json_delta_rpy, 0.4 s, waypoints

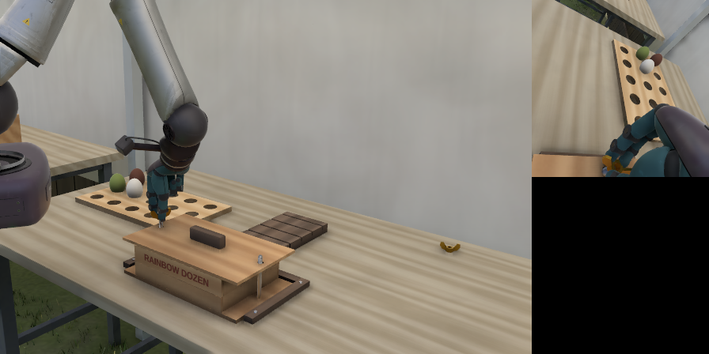R 360 49 111, -2 3 -100, -6 100 3, 7, tips 14 35 124, 24 54 126, 6 59 125, -10 42 56, -22 42 51. Base. Camera 153 -1003 515, 37 88 -29, 93 -37 3

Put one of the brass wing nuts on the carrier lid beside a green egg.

{"arm": {"position": {"x": 0.3, "y": 0.7, "z": -6.2}, "grip": 0.00, "thumb": {"thumb_x": 1.4, "thumb_y": 12.6, "thumb_z": -3.8}, "index": {"index_x": -1.5, "index_y": -5.6, "index_z": -1.9}, "middle": {"middle_x": -0.3, "middle_y": -7.0, "middle_z": -3.0}, "ring": {"ring_x": -0.2, "ring_y": 0.3, "ring_z": -0.2}, "little": {"little_x": 0.4, "little_y": 0.0, "little_z": -0.1}}, "base": {"forward": -1.0, "left": 0.3, "turn_left": 0.0}}
